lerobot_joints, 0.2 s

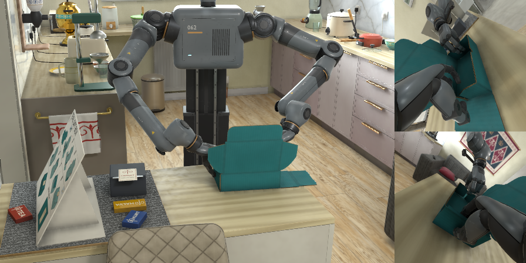R joints 52 37 -85 66 -43 40 83, 507 15 919, -1 21 -98, -8 97 21, 5, tips 17 31 123, 24 53 123, 6 53 124, -14 44 56. L joints 17 71 -55 115 55 -22 -19, 487 220 930, 24 4 -97, -44 89 -8, 28, tips 17 -16 108, 27 -77 109, 6 -44 75, -13 -40 66. Torso joints 826. Base. Camera 2189 -117 1686, -94 3 -34, 3 100 0
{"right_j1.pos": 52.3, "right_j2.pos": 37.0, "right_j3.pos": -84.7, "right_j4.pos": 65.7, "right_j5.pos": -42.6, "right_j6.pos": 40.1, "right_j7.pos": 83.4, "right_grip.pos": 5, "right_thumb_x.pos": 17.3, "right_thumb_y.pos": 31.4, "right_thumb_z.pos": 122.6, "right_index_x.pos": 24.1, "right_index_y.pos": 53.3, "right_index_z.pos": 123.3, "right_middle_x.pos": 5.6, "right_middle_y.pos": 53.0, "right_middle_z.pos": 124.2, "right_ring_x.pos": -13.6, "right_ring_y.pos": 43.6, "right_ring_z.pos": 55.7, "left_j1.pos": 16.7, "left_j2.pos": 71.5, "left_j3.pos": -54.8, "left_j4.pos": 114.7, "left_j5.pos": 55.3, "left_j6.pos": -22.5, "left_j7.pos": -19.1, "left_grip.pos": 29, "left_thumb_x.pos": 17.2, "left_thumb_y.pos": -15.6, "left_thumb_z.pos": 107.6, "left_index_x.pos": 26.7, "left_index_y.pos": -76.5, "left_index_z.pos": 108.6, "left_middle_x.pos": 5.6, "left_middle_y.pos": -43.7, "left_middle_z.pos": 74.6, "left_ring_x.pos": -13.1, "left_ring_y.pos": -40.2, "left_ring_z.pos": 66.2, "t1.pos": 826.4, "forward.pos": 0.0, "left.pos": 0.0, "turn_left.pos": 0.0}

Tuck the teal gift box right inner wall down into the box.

{"right_j1.pos": 51.6, "right_j2.pos": 34.9, "right_j3.pos": -84.8, "right_j4.pos": 62.4, "right_j5.pos": -41.9, "right_j6.pos": 41.1, "right_j7.pos": 82.3, "right_grip.pos": 0, "right_thumb_x.pos": 17.4, "right_thumb_y.pos": 40.8, "right_thumb_z.pos": 120.5, "right_index_x.pos": 24.1, "right_index_y.pos": 51.2, "right_index_z.pos": 122.8, "right_middle_x.pos": 5.6, "right_middle_y.pos": 48.0, "right_middle_z.pos": 122.2, "right_ring_x.pos": -13.4, "right_ring_y.pos": 43.4, "right_ring_z.pos": 56.0, "left_j1.pos": 14.2, "left_j2.pos": 71.6, "left_j3.pos": -52.2, "left_j4.pos": 115.6, "left_j5.pos": 55.5, "left_j6.pos": -24.4, "left_j7.pos": -11.9, "left_grip.pos": 29, "left_thumb_x.pos": 17.2, "left_thumb_y.pos": -15.0, "left_thumb_z.pos": 107.7, "left_index_x.pos": 26.6, "left_index_y.pos": -76.4, "left_index_z.pos": 108.8, "left_middle_x.pos": 5.6, "left_middle_y.pos": -43.6, "left_middle_z.pos": 74.6, "left_ring_x.pos": -13.4, "left_ring_y.pos": -40.8, "left_ring_z.pos": 65.7, "t1.pos": 825.6, "forward.pos": 0.0, "left.pos": 0.0, "turn_left.pos": 0.0}
